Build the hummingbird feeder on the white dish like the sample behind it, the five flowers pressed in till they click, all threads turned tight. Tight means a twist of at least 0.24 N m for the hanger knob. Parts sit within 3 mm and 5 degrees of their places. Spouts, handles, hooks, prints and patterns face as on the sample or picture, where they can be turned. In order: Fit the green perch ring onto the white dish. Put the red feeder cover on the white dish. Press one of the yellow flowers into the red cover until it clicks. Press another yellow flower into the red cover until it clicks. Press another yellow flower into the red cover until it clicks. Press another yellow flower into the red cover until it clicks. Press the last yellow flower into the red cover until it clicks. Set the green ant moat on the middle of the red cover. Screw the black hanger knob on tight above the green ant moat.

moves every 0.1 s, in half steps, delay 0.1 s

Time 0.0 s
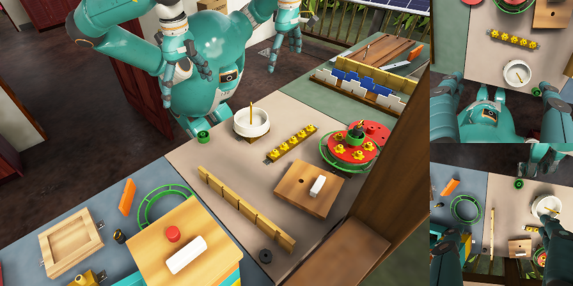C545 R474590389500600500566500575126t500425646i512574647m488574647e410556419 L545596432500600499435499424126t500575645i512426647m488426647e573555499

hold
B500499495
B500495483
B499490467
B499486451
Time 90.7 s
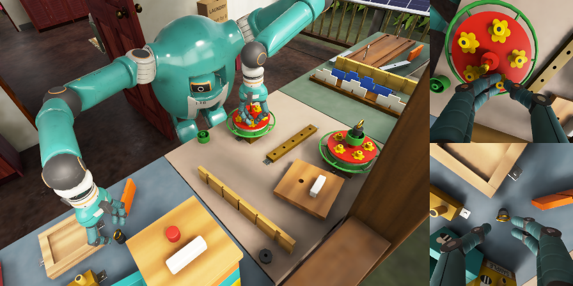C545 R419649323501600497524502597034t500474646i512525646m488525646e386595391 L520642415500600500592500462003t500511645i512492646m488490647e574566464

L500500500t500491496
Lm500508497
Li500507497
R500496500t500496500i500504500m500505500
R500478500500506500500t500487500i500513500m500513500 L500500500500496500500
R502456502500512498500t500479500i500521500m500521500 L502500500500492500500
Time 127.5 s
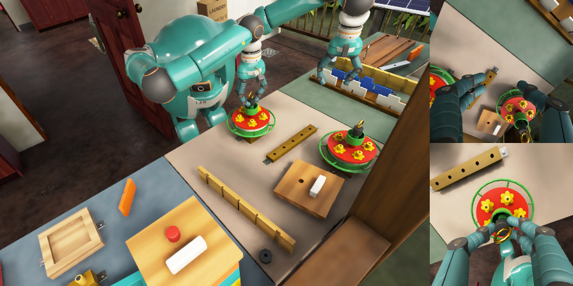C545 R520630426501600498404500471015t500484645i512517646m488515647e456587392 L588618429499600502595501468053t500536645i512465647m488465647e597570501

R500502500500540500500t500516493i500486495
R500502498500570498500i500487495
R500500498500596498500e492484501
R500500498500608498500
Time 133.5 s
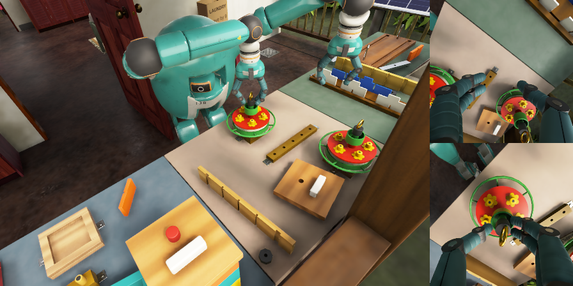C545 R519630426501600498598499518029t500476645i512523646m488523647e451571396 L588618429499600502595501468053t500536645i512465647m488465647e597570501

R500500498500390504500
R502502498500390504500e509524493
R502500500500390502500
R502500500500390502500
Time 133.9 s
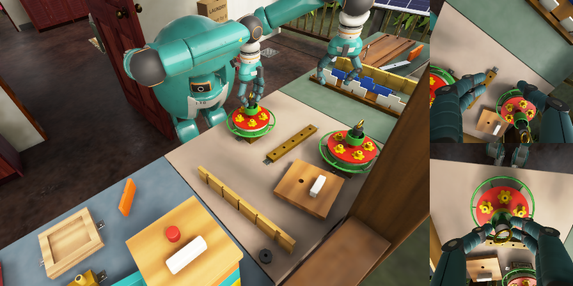C545 R520630426501600498554502584029t500476645i512523646m488523647e452577394 L588618429499600502595501468053t500536645i512465647m488465647e597570501

R502500498498390502500e507522495
R502500498498390502500
R502500500500390502500e506518497
R502500502500390502500
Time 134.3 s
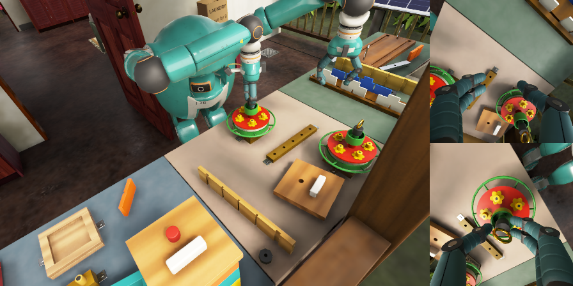C545 R520630426501600498476503597029t500476645i512523646m488523647e454582393 L588618429499600502595501468053t500536645i512465647m488465647e597570501

R502500500498392502500
R502500502498390504500e508516499
R502500502500390504500
R502500502500392502500e504516496
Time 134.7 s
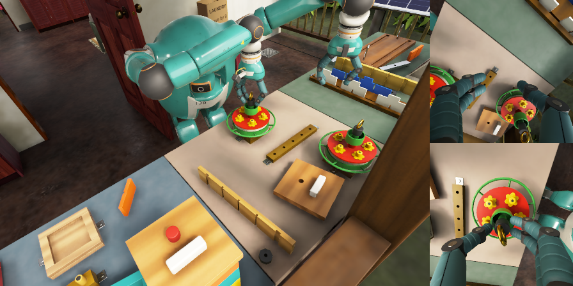C545 R520630426501600497413502550029t500476645i512523646m488523647e456586392 L588618429499600502595501468053t500536645i512465647m488465647e597570501

R500500502500390502500
R500500502500396502500
R500502500500434502500e504506500
hold
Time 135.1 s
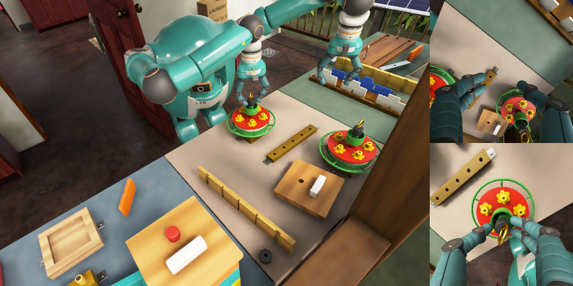C545 R520630426501600498403500477029t500476645i512523646m488523647e457589392 L588618429499600502595501468053t500536645i512465647m488465647e597570501

hold
hold
Rt500503500i500497500m500496500
Rt500504500i500496500m500495500
Ri500496500m500495500
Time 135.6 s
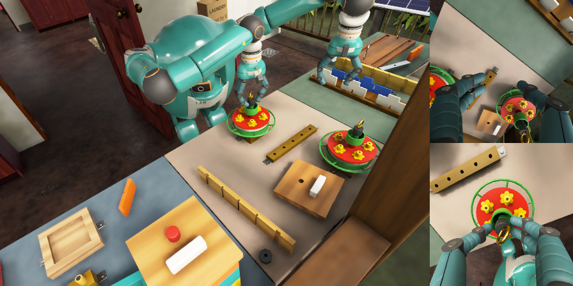C545 R520630426501600498404500473027t500478645i512522646m488521647e457588392 L588618429499600502595501468053t500536645i512465647m488465647e597570501

Rt500504500i500496500m500495500
Rt500504501i500496501m500495500
Ri500496501m500499500
Rt500499500i500498500
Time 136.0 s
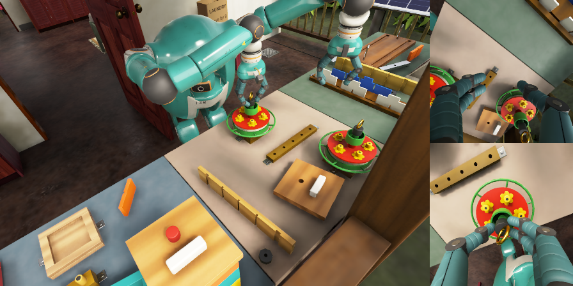C545 R520630426501600498404500473019t500481646i512518647m488518647e457588392 L588618429499600502595501468053t500536645i512465647m488465647e597570501

Rt500506497i500496498m500493498
Rt500512495i500491496m500488496
Rt500513495
R500500500500502500500
R500502500500518500500
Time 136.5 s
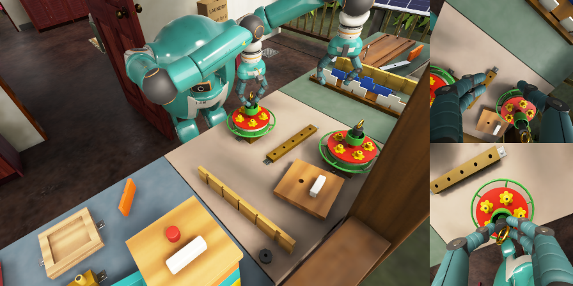C545 R520630426501600498404500473017t500483645i512516646m488517647e457588392 L588618429499600502595501468053t500536645i512465647m488465647e597570501

R500502500500542498500
R500502500500572498500
R498502498500596498500
R498502498500608498500t500512495i500492497m500489496e492480501 Le500502500
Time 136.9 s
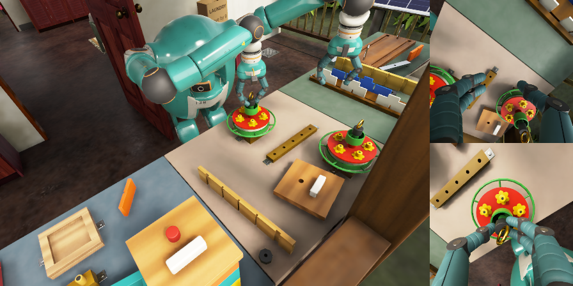C545 R520630426501600498401501512016t500483645i512516646m488516647e456587392 L588618429499600502595501468053t500536645i512465647m488465647e597570501

R498502498500610498500t500512496
R498502500500610498500t500513495i500491497
R498502500500610496500t500515494i500490497m500487496e490482501
R498502498500612496500t500517493i500489496m500486495
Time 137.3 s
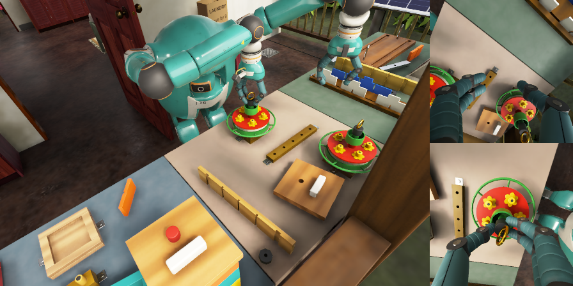C545 R520630426501600497440503580016t500483645i512515646m488516647e454583393 L588618429499600502595501468053t500536645i512465647m488465647e597570501

R498502500502610498500
R498502500502610498500t500514494i500491497m500488496e493478505
R498502500500610498500t500516493i500490496m500487495
R496502502500610498500i500489496
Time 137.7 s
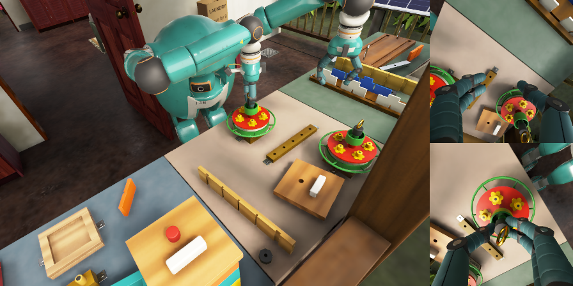C545 R520630426501600498518502598016t500483645i512515646m488516647e453578394 L588618429499600503595501468053t500536645i512465647m488465647e597570501

R498502502500612498500m500486495e495476508
R498502502500612498500
R498502502500610498500
R498502502500610496500t500515494i500491497m500488495e493474509
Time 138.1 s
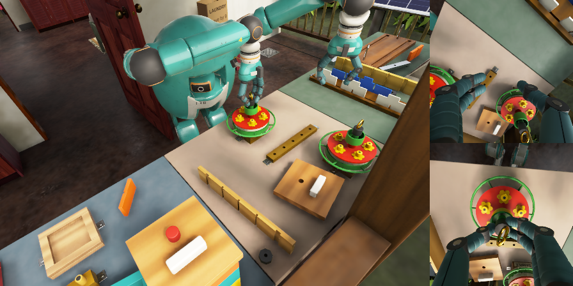C545 R519630426501600497584501554015t500483645i512515646m488516647e452573395 L588618429499600502595501468053t500536645i512465647m488465647e597570501

R500502502500610496500t500516493i500489496m500486495
R500502502500610498500
R500502502502610498500e497472514
R502502502502612498500
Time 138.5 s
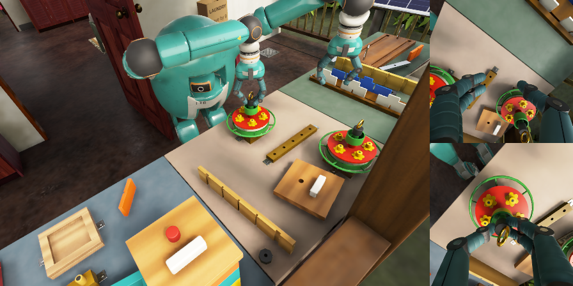C545 R519630426501600497597499476015t500483645i512515646m488516647e451568398 L588618429499600502595501468053t500536645i512465647m488465647e597570501

R502502504500610498500
R502502502500610498500e498472516
R502502502500610496500
R502502502500612496500
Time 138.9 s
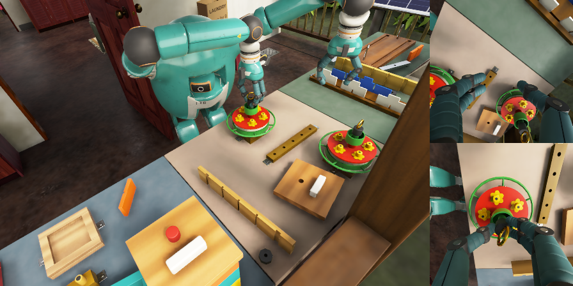C545 R520630427501600498549498413015t500484645i512515646m488516647e450562401 L588618429499600502595501468053t500536645i512465647m488465647e597570501

R502502502500610498500t500514494i500490496m500487495e500472520
R502502500500610498500t500516493i500489496m500486494
R502502500500610498500e501470524
R502502500500610498500
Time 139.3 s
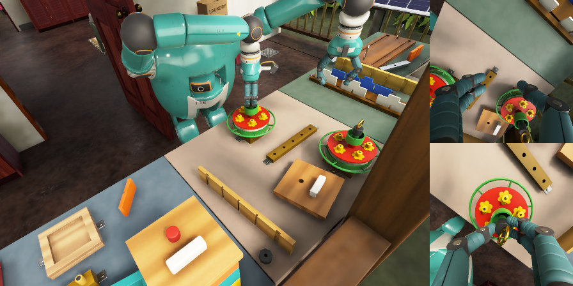C545 R520630427501600497470498405015t500484645i512516646m488516647e450556406 L588618429499600502595501468053t500536645i512465647m488465647e597570501

R502502500500604498500t500515494m500486495
R500502500500566498500e500480518
R500502500
R500502500500504500500
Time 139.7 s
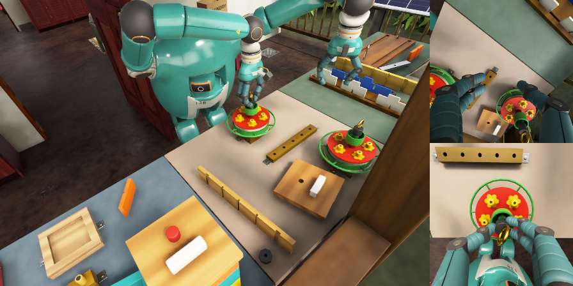C545 R520630427501600497422499438015t500484645i512516646m488516646e450551409 L588618429499600502595501468053t500536645i512465647m488465647e597570501

hold
hold
Rt500512495i500491497m500489496
Rt500504499i500497499m500496499
Rt500499500i500501500m500501500
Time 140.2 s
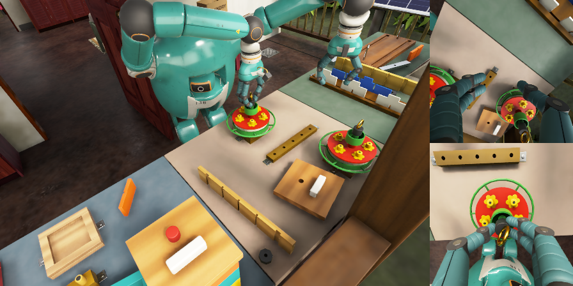C545 R520630426501600497421499439015t500483645i512516646m488516646e450551409 L588618429499600502595501468053t500536645i512465647m488465647e597570501

Rt500498500i500502500m500502500
Rt500497500i500503500m500503500
Rt500496500i500504500m500504500
Ri500504500
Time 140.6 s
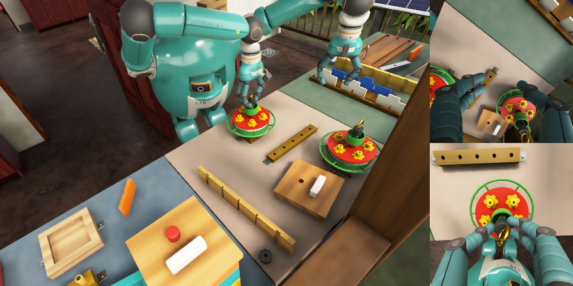C545 R520630427501600497421499439023t500480645i512519646m488520647e450552409 L588618429499600502595501468053t500536645i512465647m488465647e597570501

Rm500503500
Rt500498500i500502500
hold
R500500500500496500500
R500500502500476500500
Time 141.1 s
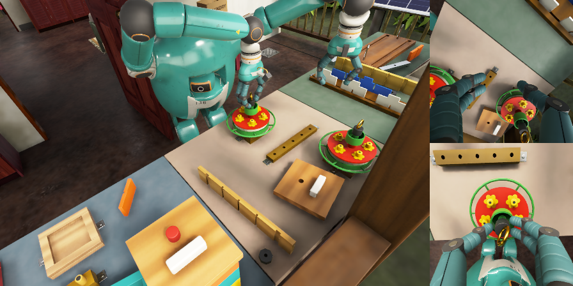C545 R520630427501600497421499438028t500477645i512522646m488523647e450552409 L588618429499600502595501468053t500536645i512465647m488465647e597570501

R500500502500452500500
R498498500500424502500
R498498500500402502500e500524480
R498500500500392502500
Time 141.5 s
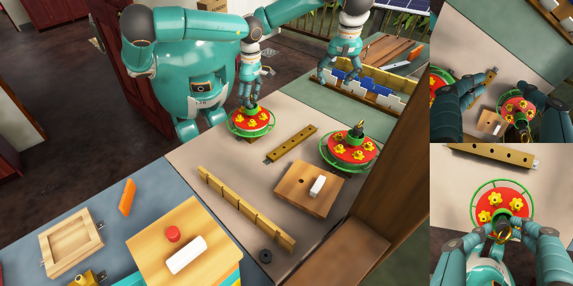C545 R520630427501600498454498411029t500477645i512522646m488523647e450556405 L588618429499600502595501468053t500536645i512465647m488465647e597570501

R498500502500390502500
R498500500500390502500e500528480
R498500498500390502500
R498498500498390504500
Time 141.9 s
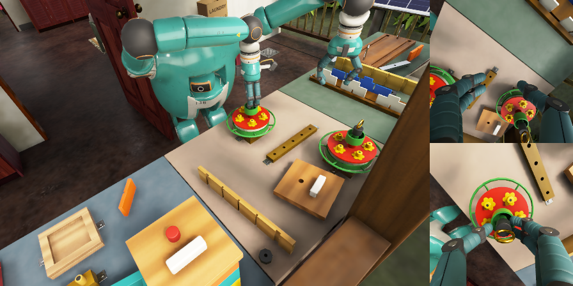C545 R520630427501600498533498406029t500477645i512522646m488523647e450562401 L588618429499600502595501468053t500536645i512465647m488465647e597570501

R498500500498388502500e505526487
R500500500500390502500
R498500498500390502500
R500500496500392504500e503524488
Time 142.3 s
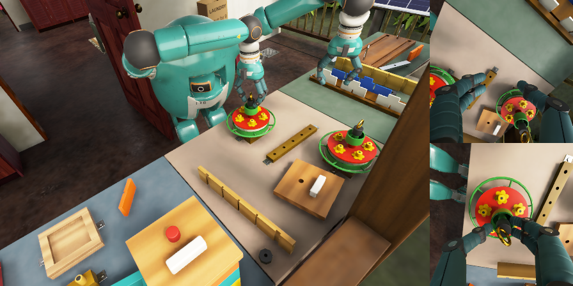C545 R519630427501600498591498460029t500477645i512522646m488523647e451569397 L588618429499600502595501468053t500536645i512465647m488465647e597570501

R500500498500390504500
R500500498500390502500
R500500498500390502500e503524490
R502500498498390502500
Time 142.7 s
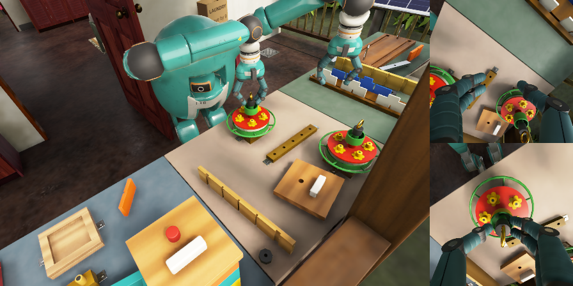C545 R519630426501600498592500539029t500477645i512522646m488523647e451574395 L588618429499600502595501468053t500536645i512465647m488465647e597570501

R502500500498390502500
R502500500500390504500e509520495
R502502498500390504500
R502500498500390502500
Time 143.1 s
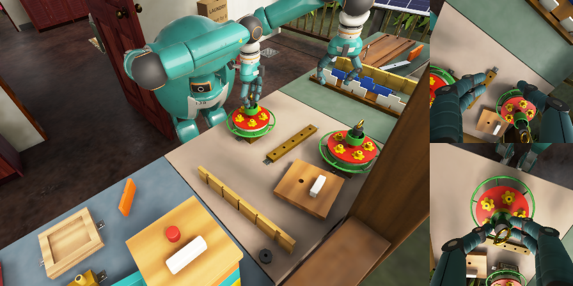C545 R520630426501600498535502594029t500477645i512522646m488523647e453579394 L588618429499600502595501468053t500536645i512465647m488465647e597570501

R502502500500390502500e505522494
R502500500498390502500
R502498500498392502500
R502500502500390504500e506512499
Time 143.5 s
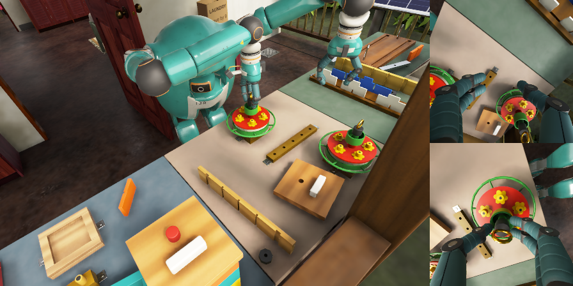C545 R520630426501600497456503590029t500477645i512522646m488523647e455584392 L588618429499600502595501468053t500536645i512465647m488465647e597570501

R502502502500388504500
R502500500498388502500
R500502502500390502500
R500500502500392502500e506516499
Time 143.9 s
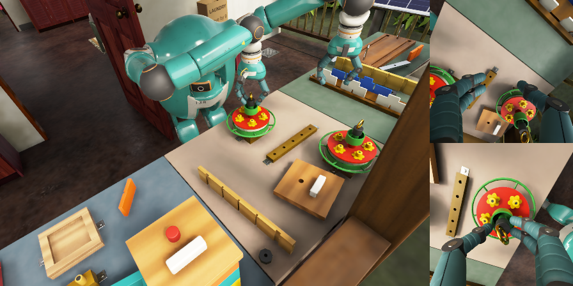C545 R520630426501600497404502529029t500477645i512522646m488523647e456587392 L588618429499600502595501468053t500536645i512465647m488465647e597570501

R500500502500398502500
R500498500498436502500
R500498500500476500500
R500500500500496500500
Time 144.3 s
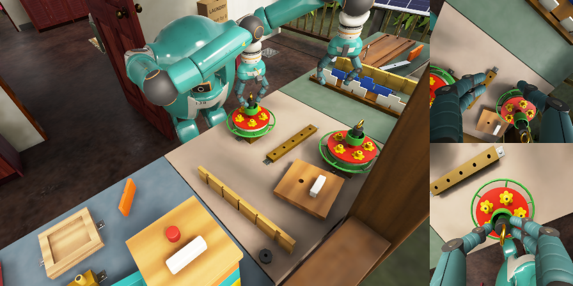C545 R520630426501600497404500472029t500477645i512522646m488523647e457589392 L588618429499600502595501468053t500536645i512465647m488465647e597570501

hold
Rt500503501i500497501m500495500
Rt500504501i500496501
Rt500504500i500496500m500495500
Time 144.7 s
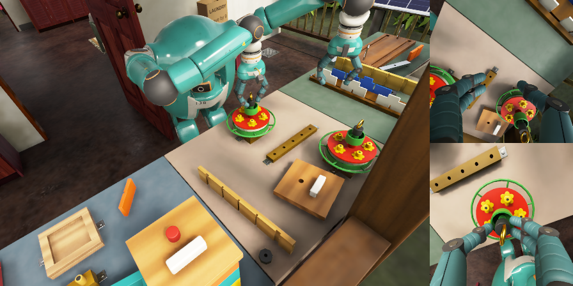C545 R520630426501600497404500471024t500479646i512520647m488520647e457589392 L588618429499600502595501468053t500536645i512465647m488465647e597570501

Rt500506500i500494500m500494500
Rt500506500i500494500m500495500
Rt500503500i500499500m500497500
Rt500506498i500495498m500495498
Rt500512494i500490495m500490495
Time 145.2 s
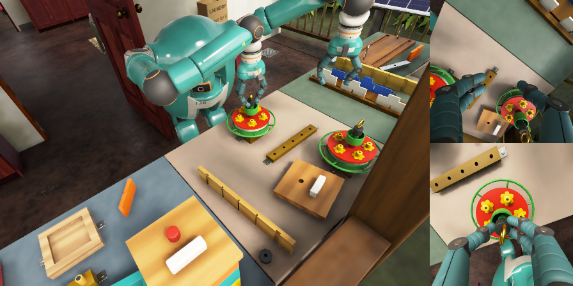C545 R520630426501600497404500471018t500482646i512518647m488517647e457589392 L588618429499600502595501468053t500536645i512465647m488465647e597570501

R500502500500502500500t500517492i500486494m500486494
R500502500500518500500
R500502500500542498500t500517493i500487495m500486495
R500502500500572498500e496484502
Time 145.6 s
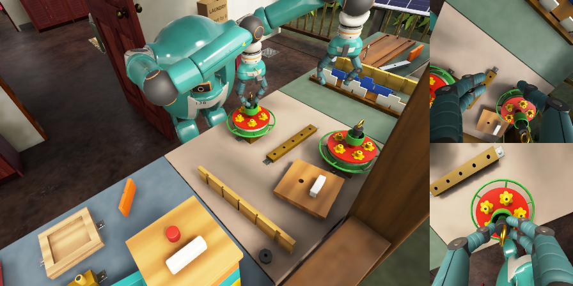C545 R520630426501600497401501486015t500484645i512516646m488515646e457589392 L588618429499600502595501468053t500536645i512465647m488465647e597570501

R500502498502596498500
R498502498502608498500
R498502498500610498500
R498502500500612498500e492476503
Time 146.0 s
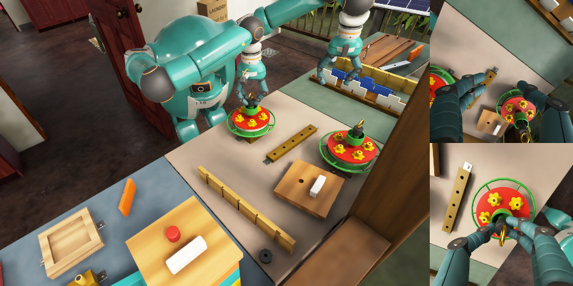C545 R520630426501600498418502557015t500484645i512516646m488515646e455586392 L588618429499600502595501468053t500536645i512465647m488465647e597570501

R498502500500612498500
R498502500500610496500
R498502500500610496500
R498502500500610498500e495478506
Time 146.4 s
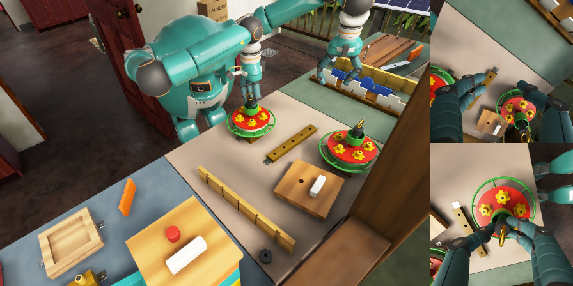C545 R520630426501600497486503599015t500484645i512516646m488515646e454582393 L588618429499600502595501468053t500536645i512465647m488465647e597570501

R498502500500610498500
R498502502500610498500
R498502502502610498500e493480505
R498502502500612496500
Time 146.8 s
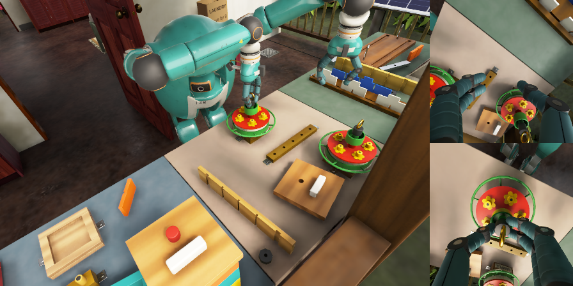C545 R520630426501600498563502578015t500484645i512516646m488515646e453577394 L588618429499600502595501468053t500536645i512465647m488465647e597570501

R498502502500610496500e495474510
R500502502500610498500
R500502502502612498500
R500502504500610498500e495472511
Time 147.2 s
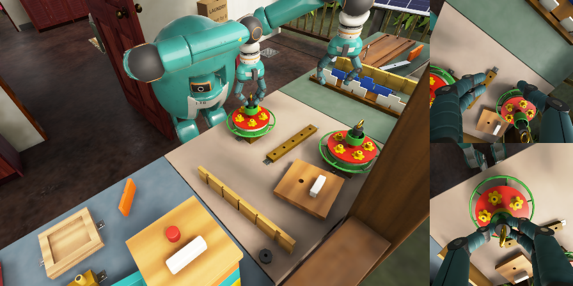C545 R519630426501600498600500508015t500484645i512516646m488515646e451572396 L588618429499600502595501468053t500536645i512465647m488465647e597570501

R500502504500610498500
R500502502500610498500
R502502502500612496500e497474514
R502502502500612496500
